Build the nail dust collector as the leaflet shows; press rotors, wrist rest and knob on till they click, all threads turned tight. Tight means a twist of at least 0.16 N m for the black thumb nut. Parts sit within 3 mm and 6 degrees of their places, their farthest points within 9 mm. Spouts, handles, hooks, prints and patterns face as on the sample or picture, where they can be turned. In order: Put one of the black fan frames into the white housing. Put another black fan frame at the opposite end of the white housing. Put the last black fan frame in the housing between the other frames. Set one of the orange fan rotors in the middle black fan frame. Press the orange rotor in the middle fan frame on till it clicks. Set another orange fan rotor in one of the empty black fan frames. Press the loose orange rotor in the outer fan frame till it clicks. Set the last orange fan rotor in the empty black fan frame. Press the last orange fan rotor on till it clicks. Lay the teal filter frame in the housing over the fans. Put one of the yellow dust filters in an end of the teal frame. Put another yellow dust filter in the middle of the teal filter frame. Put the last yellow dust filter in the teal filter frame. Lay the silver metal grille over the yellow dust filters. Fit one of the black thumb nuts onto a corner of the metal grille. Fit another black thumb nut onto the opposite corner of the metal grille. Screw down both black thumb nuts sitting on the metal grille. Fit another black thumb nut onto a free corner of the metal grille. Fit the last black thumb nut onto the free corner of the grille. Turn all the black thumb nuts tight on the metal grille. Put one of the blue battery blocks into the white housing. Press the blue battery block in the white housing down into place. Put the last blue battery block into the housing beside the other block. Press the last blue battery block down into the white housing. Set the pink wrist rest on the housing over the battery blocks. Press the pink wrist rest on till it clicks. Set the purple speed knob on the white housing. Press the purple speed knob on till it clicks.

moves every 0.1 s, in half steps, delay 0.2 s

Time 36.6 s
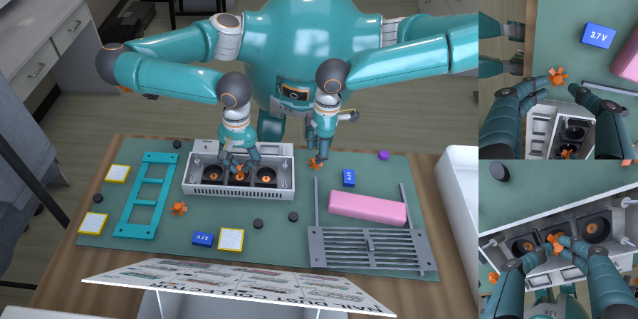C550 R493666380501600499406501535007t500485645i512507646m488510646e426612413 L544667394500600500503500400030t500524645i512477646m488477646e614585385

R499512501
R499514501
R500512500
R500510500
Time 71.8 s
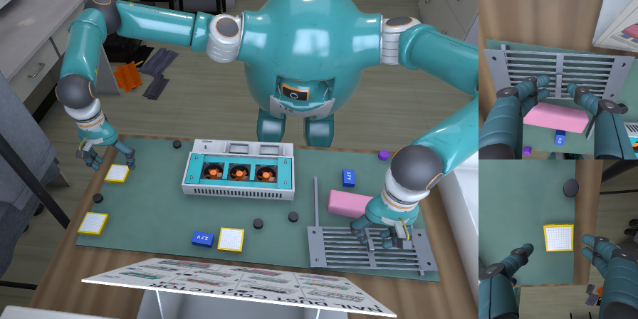C550 R411668387501600499401501515073t500453645i512543647m488543647e407606461 L564666331500600500400500506026t500522645i512479647m488479647e623606378

R500536500499502501500t500505500i500495500m500495500
R500532500t500505500i500495500m500495500
R500520500499500501500t500505500i500495500m500495500
R500510500t500505500i500495500m500495500
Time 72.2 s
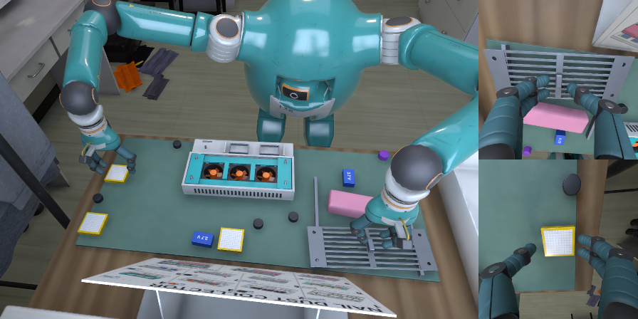C550 R411674387500600499401501517062t500458645i512537647m488537647e407607461 L564666331500600500400500506026t500522645i512479647m488479647e623606378

Rt500505500i500495500m500495500
Rt500505500i500495500m500495500
Rt500501500i500500499m500500499
Rt500507499i500495499m500495499
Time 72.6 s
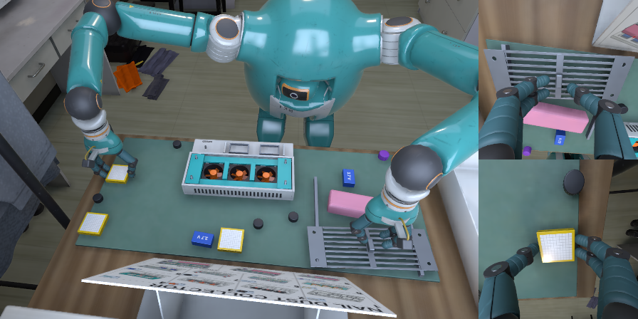C550 R411676387500600499401500516054t500462646i512533647m488533647e407607461 L564666331500600500400500506026t500522645i512479647m488479647e623606378

Rt500514498i500489498m500489498
Rt500520496i500484497m500484497
Rt500518496
R501498499t500518495i500483496m500482496
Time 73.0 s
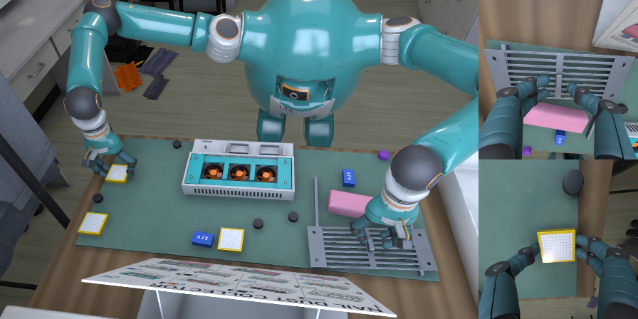C550 R411676387500600499401500516051t500465645i512533647m488533647e407607461 L564666331500600500400500506026t500522645i512479647m488479647e623606378

R507488499500502500500
R517476498500508500500
R538468497501524501500m500483496
R561466496501540501500
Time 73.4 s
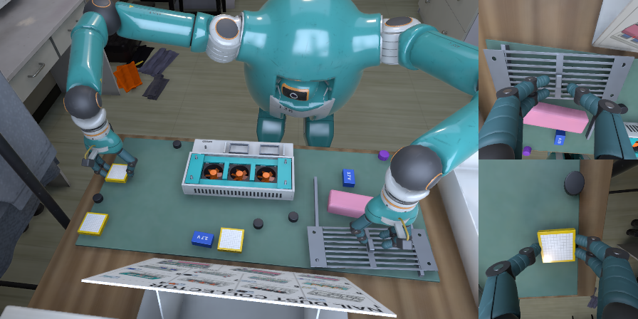C550 R413673387500600499402500519049t500465645i512532646m488532647e407607461 L564666331500600500400500506026t500522645i512479647m488479647e623606378

R577468495500554500500
R584472494500562500500
R587476494500564500500
R588478493500566500500e505504461
